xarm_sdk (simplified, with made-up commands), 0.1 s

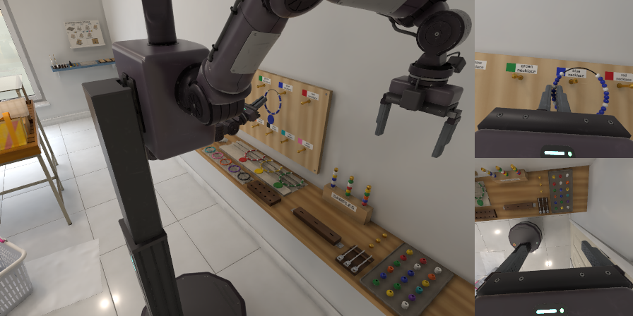R 370 -506 522, 0 0 -100, 0 -100 0, 110. L 579 224 369, 91 0 42, 0 -100 0, 9. Base. Camera -214 -731 793, 48 71 -51, 82 -57 -2
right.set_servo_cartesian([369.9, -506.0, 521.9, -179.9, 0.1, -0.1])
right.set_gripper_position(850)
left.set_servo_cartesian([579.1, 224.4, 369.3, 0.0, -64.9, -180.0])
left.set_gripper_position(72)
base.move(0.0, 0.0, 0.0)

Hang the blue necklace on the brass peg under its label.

right.set_servo_cartesian([370.0, -505.9, 521.9, -179.9, 0.1, 0.0])
left.set_servo_cartesian([580.6, 225.6, 367.7, 0.1, -64.9, -180.0])
left.set_gripper_position(1)
base.move(0.1, 0.0, 0.0)
